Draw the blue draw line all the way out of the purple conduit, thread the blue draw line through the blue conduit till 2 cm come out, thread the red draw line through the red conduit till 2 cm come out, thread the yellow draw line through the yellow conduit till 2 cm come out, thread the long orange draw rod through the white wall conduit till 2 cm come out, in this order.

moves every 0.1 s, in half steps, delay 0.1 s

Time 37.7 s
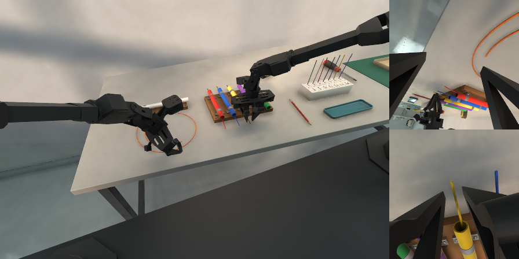C544 R543625386499600500402499481022 L476614349539588527451495587066

hold
hold
hold
hold
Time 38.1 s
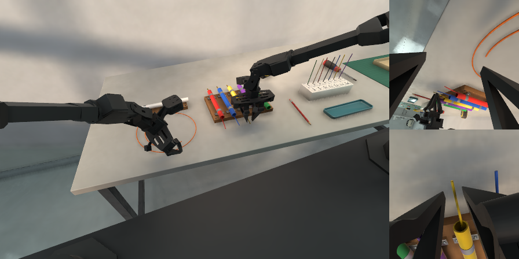C544 R543625386499600500402499481022 L476614349539588527451495587066

R489462509502500506500 L495484518502492500460
R483438511505498510500 L487482531500482502500
R473416516511490511500 L466484547496464504500
R458400524517480515540 L444492557493450509500
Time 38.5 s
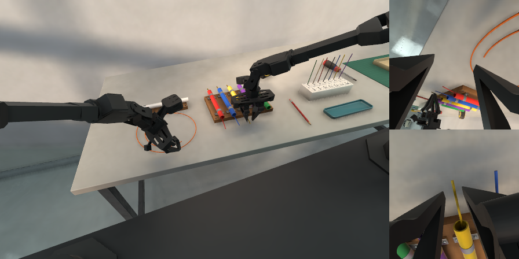C544 R543625386500600499402500480022 L476614350538588527448496585033

R434410529523464514540 L425498564489440513500
R414430531529450516527 L415500569487436513500
R400444534534442517500 L410498572485434513500
R394462535534438519500 L408496574483432511500
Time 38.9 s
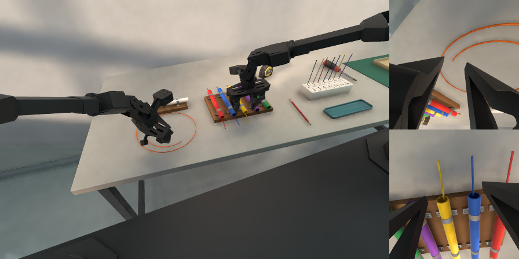C544 R534614391493599510408498460066 L464615359521593530420499560026

R391466539532436525500 L404494574481432510500
R391470541531436530500 L404494576479432510500
R391476543529438534500 L404498576478430506500
R389478543527438536500 L406506574478430504500
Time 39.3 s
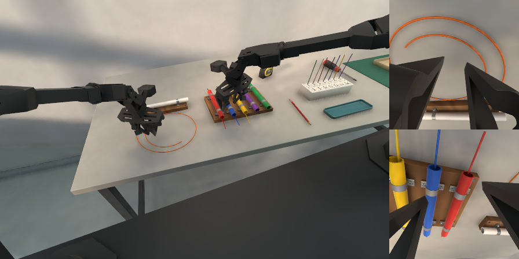C544 R521612395479596519427498432066 L450616368507597524404500529026

R389474545523438538500 L409514568478432500500
R391470547521440538500 L415518561480436500500
R395466547517442539500 L430514550484448497500
R401466542513446539500 L449508538490462499500
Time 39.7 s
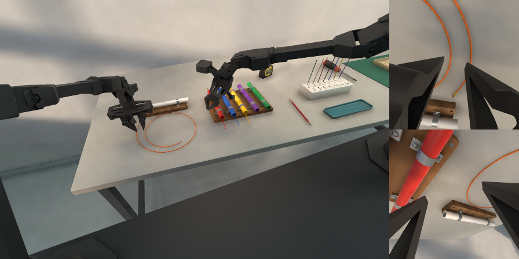C544 R502612402453586518462499407066 L434621379499600509401500485026

R418466533509456533500 L470498527496478498500
R438468525504470528500
R459470513501484518500
R474470506501492512500
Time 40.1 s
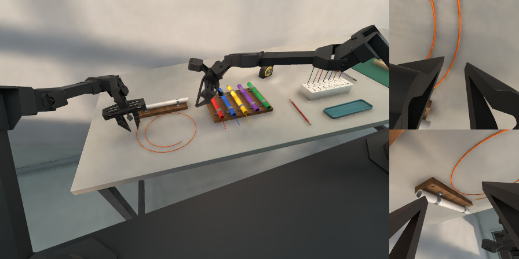C544 R491611406439578509486499401066 L429623382498600504404499472026

hold
R490472503
L501488510504498500490
L501500508502500500500
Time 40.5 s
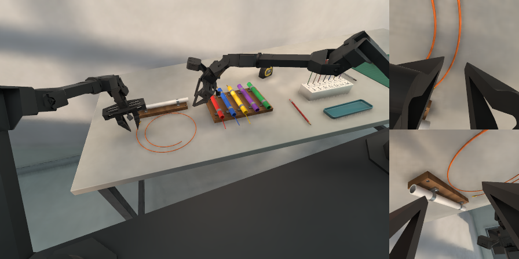C544 R489611406436577506489498401066 L429623382498600504404499472026

L502514504502502500500
L504528504
L504536504504504500500
L506538502502504500500
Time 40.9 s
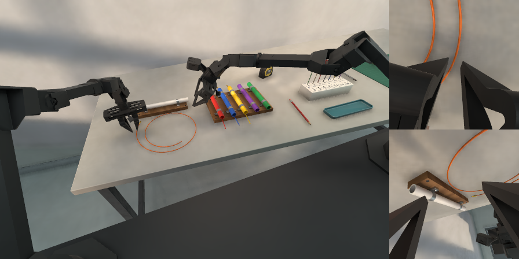C544 R489611406436577506489498401066 L429627382498600504404499472016

L504530504
L504518504
L504510504
hold
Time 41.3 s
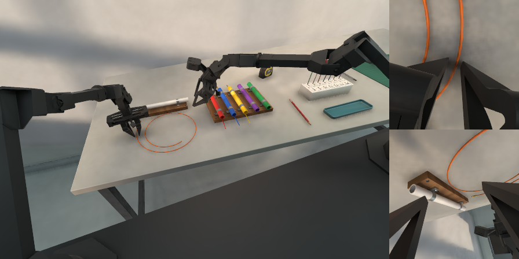C544 R489611406436577506489498401066 L429632382498600503404499474016

hold
L502498502
L502492502502502500484
L502490502
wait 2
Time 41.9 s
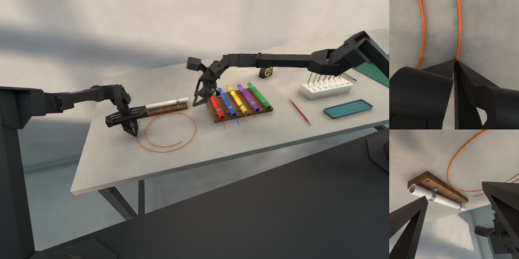C544 R489611406436577506489498401066 L428632381498600503404499473001

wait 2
L505460514508508499500
L496432522514514501500
L479406532520524502500
L459388541524530504500
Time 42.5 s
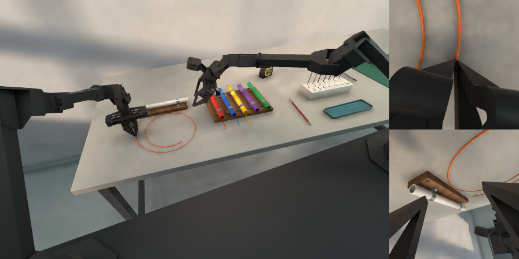C544 R489611406436577506489498401066 L428630382498600504402499478001

L439408545520538504500
L427438544512544505500
L425456544508548505500
L429468544507550507500
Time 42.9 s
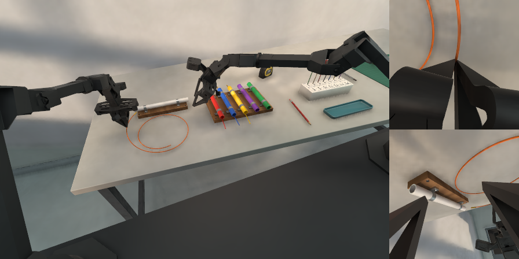C544 R489611406436577506489498401066 L420620387498599511400498502001

L431478542505552508500
L433480544505552508500
L429482544505552510500
L427486544505550510500
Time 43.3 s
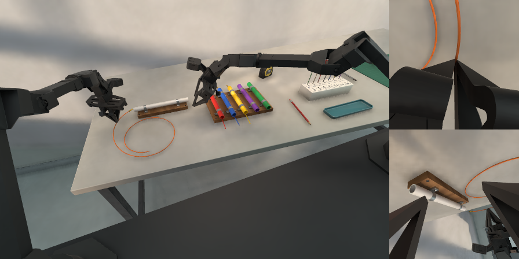C544 R489611406436577506489498401066 L409619392497599512406493533001

L425488544505552512500
L425490544505550512500
L429494544505548512500
L441498545505540510500
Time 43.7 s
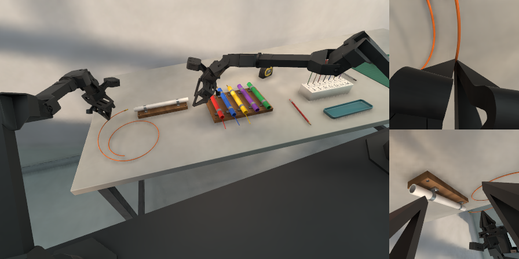C544 R489611406436577506489498401066 L396621399496599514423488563001

L465500541505530508500
L489500537504518506500
L506494530
L514490523
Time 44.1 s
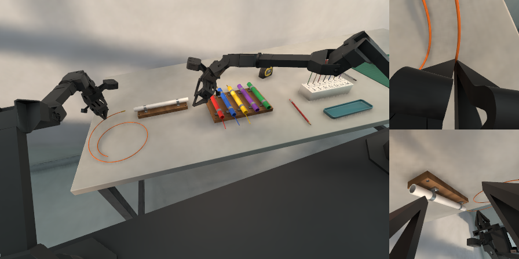C544 R489611406436577506489498401066 L392624403495599514432486572001

hold
hold
hold
L499480510
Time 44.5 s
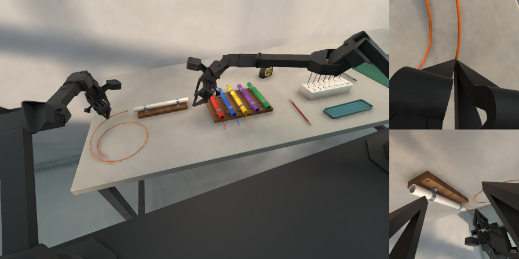C544 R489611406436577506489498401066 L394624404495599515433486573001

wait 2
L505476510
L513472509506500500500
L521472510
L531472513
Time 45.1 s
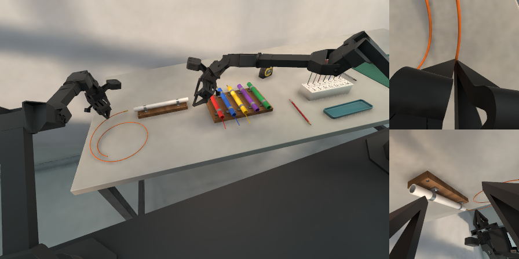C544 R489611406436577506489498401066 L394624405495599514433486573001

L539470515
L543470517
L546470520508502501500
L546472522510504503500
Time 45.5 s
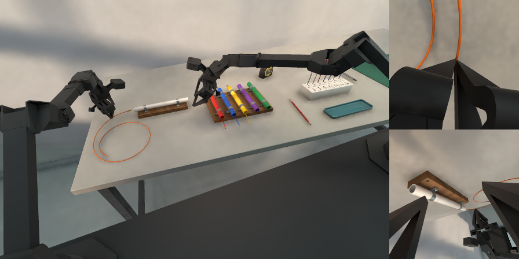C544 R489611406436577506489498401066 L399625405495599514433486573001

L550478528510510503500
L559482533512518503500
L563484537512524503500
L566484541514528503500
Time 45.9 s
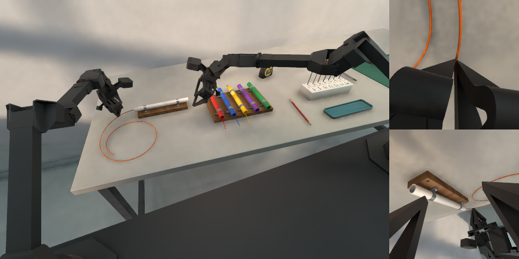C544 R489611406436577506489498401066 L408624408495598517438483576001

L555480538514524503500
L543476531514518501500
L524476522
L511476517
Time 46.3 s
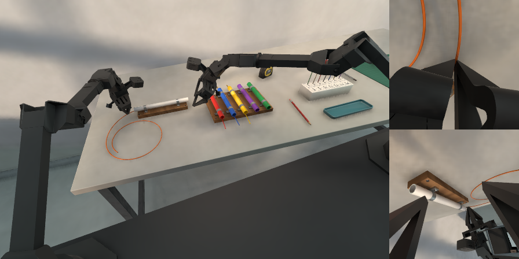C544 R489611406436577506489498401066 L416625412496598521448480583001

hold
hold
L501478512506500500529
hold
hold
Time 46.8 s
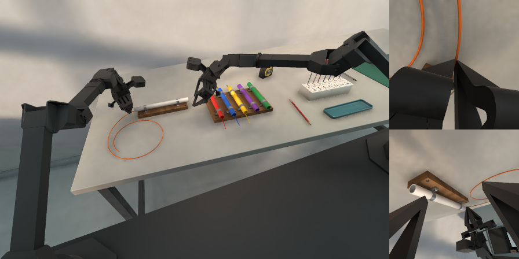C544 R489611406436577506489498401066 L417625412496597523449479583007

hold
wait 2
L490466503508492501500
L480458496510482503500
L462460481511466507500
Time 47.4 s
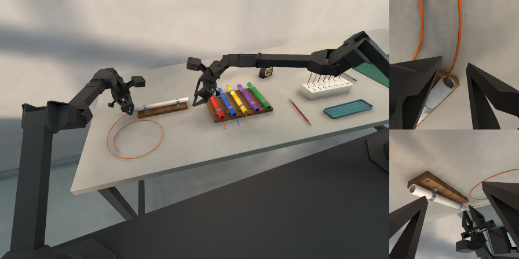C544 R489611406436577506489498401066 L417626412496597522448479582030

L448454474515454507500
L441460465513444507500
L438466457512438503500
L444468450510436501500
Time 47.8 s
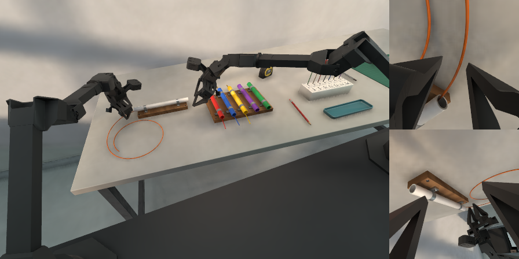C544 R489611406436577506489498401066 L411627407488597522431476568030

L449466446510436499500
L459466443510438499500
L467468444510442499500
L474466456510454499500
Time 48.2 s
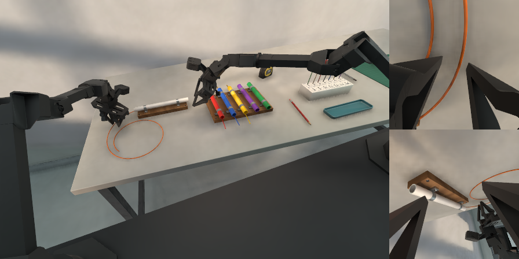C544 R489611406436577506489498401066 L402629395480597515409476533030

L481466469510466499500
hold
hold
L495462508508498501500
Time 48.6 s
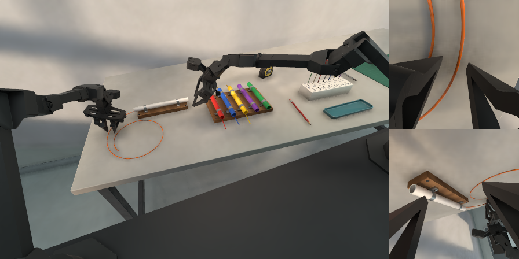C544 R489611406436577506489498401066 L400630389479597512404477516030

L497462510508498501500
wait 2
L495462510508500501470
L495462510508502501500
hold
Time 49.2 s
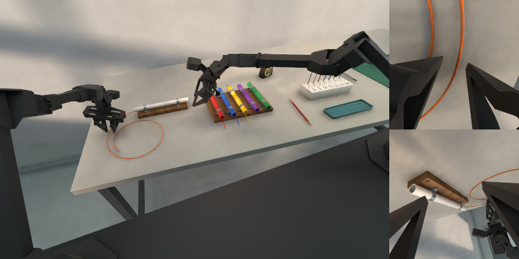C544 R489611406436577506489498401066 L400630389478597512404477515015

hold
L495462510508502501500
hold
hold
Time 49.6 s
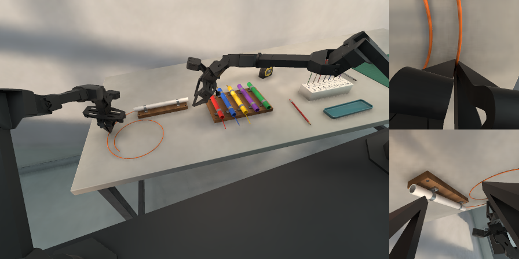C544 R489611406436577506489498401066 L400630388478597512404477516001

L500472520506506502500
L504480530504514502500
L510480545504528502500
L517484557502540502500
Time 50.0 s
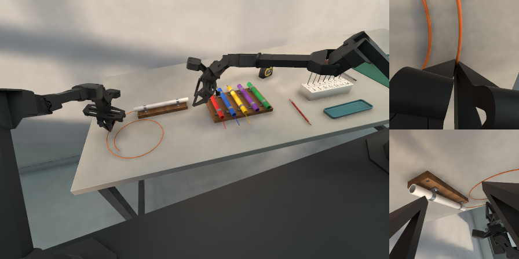C544 R489611406436577506489498401066 L400629390478597513405476521001

L525480564502548502500
L530474568504552502500
L536472567504554502500
L542472567504554502500
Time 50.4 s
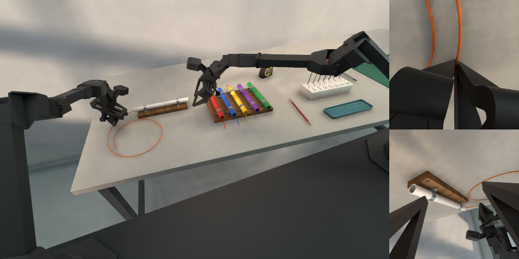C544 R489611406436577506489498401066 L404628400482597518417476550001

L547472564504554502500
L555470562504556502500
L559470557504554502500
L559470553504552502500
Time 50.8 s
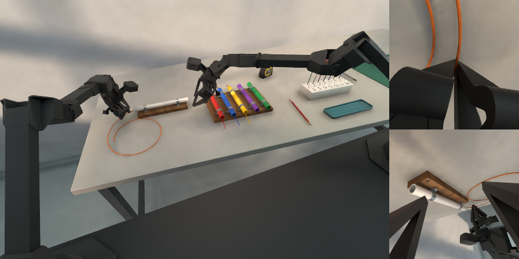C544 R489611406436577506489498401066 L409627407487597522434475571001

L552472544504542502500
L541474535504530502500
hold
L515478517506508500500
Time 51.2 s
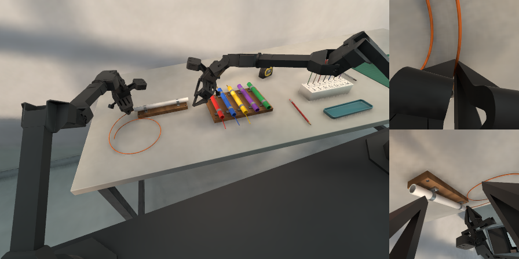C544 R489611406436577506489498401066 L416626413491597523452475584001

hold
hold
hold
hold
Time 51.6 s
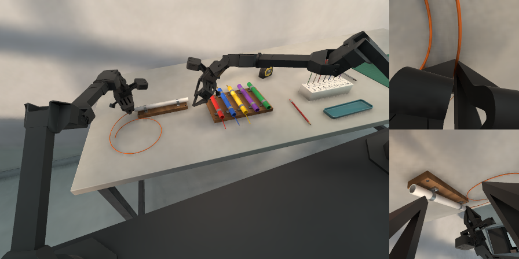C544 R489611406436577506489498401066 L417626413491597524453475585001

L505478510506502500530
hold
hold
hold
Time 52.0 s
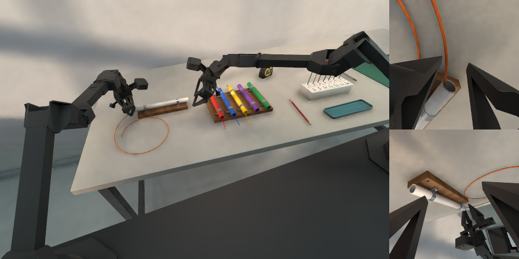C544 R489611406436577506489498401066 L417626413491597524453475585030

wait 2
L498462506508492497500
L492448501510482495500
L485448489511466493500
L476446482513452491500
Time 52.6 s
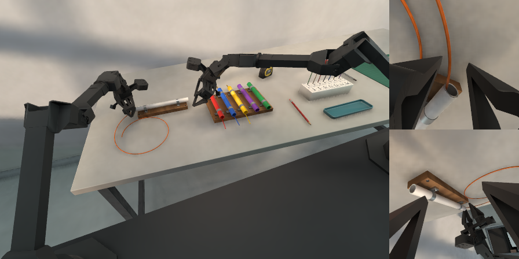C544 R489611406436577506489498401066 L417627412491597523448476582030

L470452474513440489500
L465464467511436489500
L465468459511434489500
L464468451511434493500
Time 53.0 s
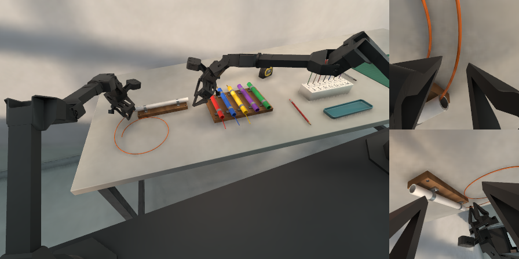C544 R489611406436577506489498401066 L412628405489597521419480555030

L465466445512432495500
L469466440512434497500
L477468438510436497500
L483472439510440497500
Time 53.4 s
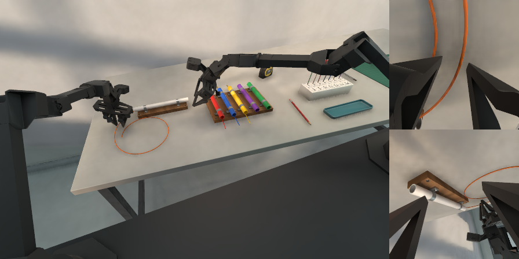C544 R489611406436577506489498401066 L408629393485597517404481519030

L488472453510452499500
L491470469510466499500
L495468486508480501500
hold
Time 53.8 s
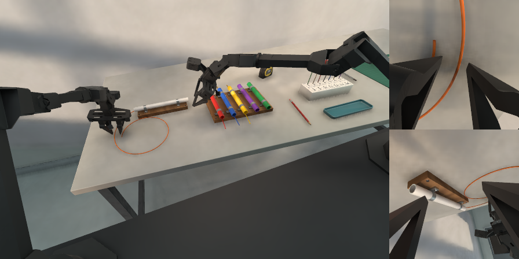C544 R489611406436577506489498401066 L407630386482597513402482497030

L498464506508498501500
hold
hold
L499464510508500499469
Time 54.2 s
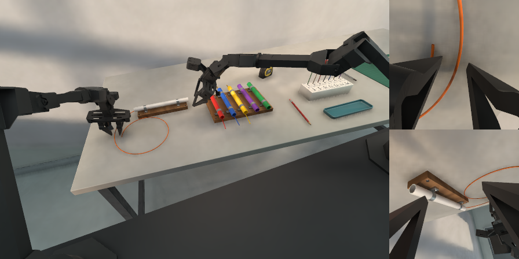C544 R489611406436577506489498401066 L407630385481597513402482494030

hold
L499462510
L499462510508500501500
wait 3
L501472518506506500500
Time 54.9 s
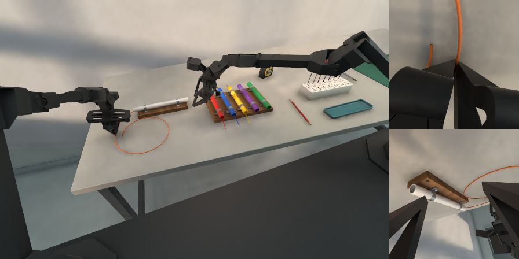C544 R489611406436577506489498401066 L407630385481597513402482494000

L504480526504514500500
L505480542504528500500
L507480556502540502500
L509478565502548502500
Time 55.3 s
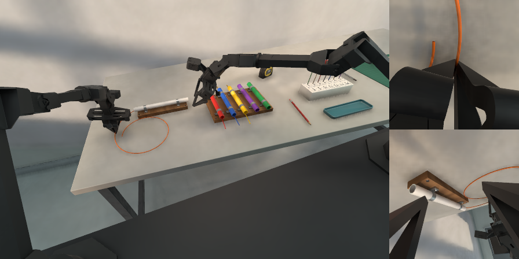C544 R489611406436577506489498401066 L407629388483597514402482504000

L514474571504554504500
L520474573504554502500
L526474574504556502500
L534472571504556502500
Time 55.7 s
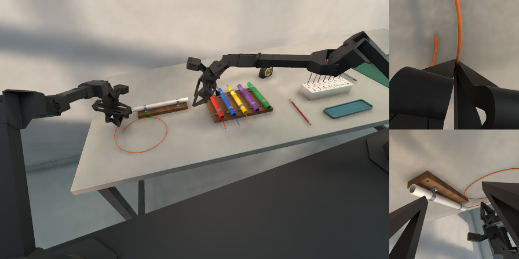C544 R489611406436577506489498401066 L408628398487597518410481538000

L540472569504556502500
L547472564504554502500
L549474560504550502500
L542474549504540502500
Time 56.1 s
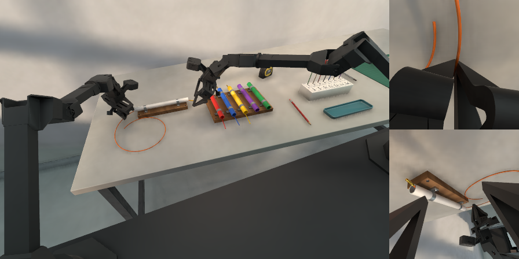C544 R489611406436577506489498401066 L413627406491597521424480562000

L531474538504530500500
L520476524504518500500
hold
hold
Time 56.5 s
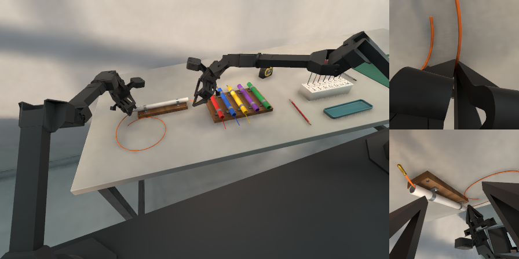C544 R489611406436577506489498401066 L417627410494598521435480573000

hold
L507478511506502500530
R494472502
hold
R496466502 L507474511
